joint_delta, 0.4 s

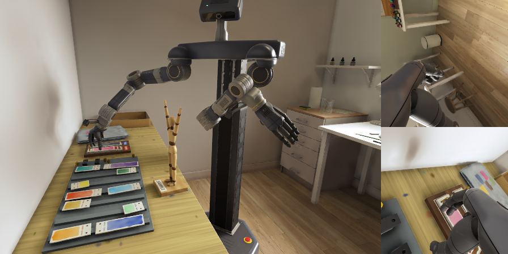R joints 83 77 -119 84 39 -76 119, 362 -571 81, -1 -3 -100, -11 -99 3, 57, tips 15 11 125, 24 82 126, 7 83 125, -10 41 65, -21 39 59. L joints -69 46 82 135 -95 -93 -35, 199 341 276, -70 29 -65, -58 -76 29, 96, tips 15 12 123, 21 -106 124, 4 -106 125, -13 -107 122, -28 -104 102. Torso joints 608. Base. Camera 1071 516 533, -80 -53 -27, -55 83 1

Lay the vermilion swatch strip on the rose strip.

R476540432597396710337500t500500500i500500500m500500500r500500500l500500500 L501501497500498500499500 T499 B500500500
